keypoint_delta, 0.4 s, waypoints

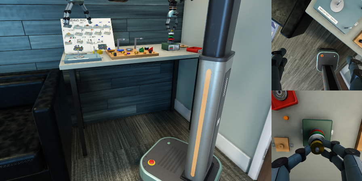R 306 102 1567, 0 100 0, -92 0 -40, 20, tips 0 -20 145, 12 19 146, -12 16 146. L -310 19 1006, 0 100 0, 62 0 79, 126, tips 0 75 145, 12 -74 147, -12 -74 147. Base. Camera 1124, 0 39 92, 100 1 0

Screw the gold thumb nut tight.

R502501498489499469516500527t500499500i500499500m500499500 L500500500 B500500500
